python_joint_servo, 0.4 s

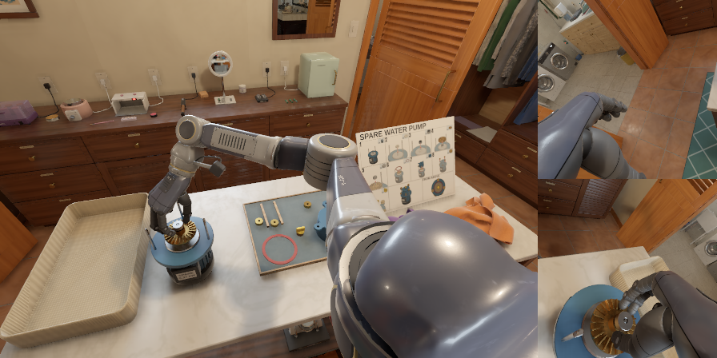R joints 38 84 -86 62 119 -81 -76, 531 -149 183, 0 0 -100, -11 99 0, 30, tips 15 24 125, 24 68 125, 6 69 125, -10 40 66, -21 39 59. L joints 95 86 -59 113 76 -90 33, 380 442 317, 1 0 -100, -94 -35 -1, 96, tips 15 12 123, 21 -106 124, 4 -106 125, -13 -107 122, -28 -104 102. Torso joints 645. Base. Head -43 40. Camera 79 -41 662, 57 -53 -63, -68 -73 0
right.servo_j([0.671, 1.458, -1.493, 1.085, 2.069, -1.407, -1.319])
right.gripper.move(0.030)
right.move_thumb(0.015, 0.024, 0.125)
right.move_index(0.024, 0.068, 0.125)
right.move_middle(0.006, 0.069, 0.125)
right.move_ring(-0.010, 0.040, 0.066)
right.move_little(-0.021, 0.039, 0.059)
left.servo_j([1.654, 1.502, -1.036, 1.969, 1.320, -1.568, 0.578])
left.gripper.move(0.096)
left.move_thumb(0.015, 0.012, 0.123)
left.move_index(0.021, -0.106, 0.124)
left.move_middle(0.004, -0.106, 0.125)
left.move_ring(-0.013, -0.107, 0.122)
left.move_little(-0.028, -0.104, 0.102)
torso.move(0.645)
base.move(0.000, 0.000, 0.000)
head.move(-0.745, 0.700)

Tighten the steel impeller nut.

right.servo_j([0.477, 1.477, -1.480, 0.808, 2.079, -1.720, -1.769])
right.move_thumb(0.015, 0.024, 0.124)
left.servo_j([1.656, 1.503, -1.034, 1.974, 1.322, -1.571, 0.581])
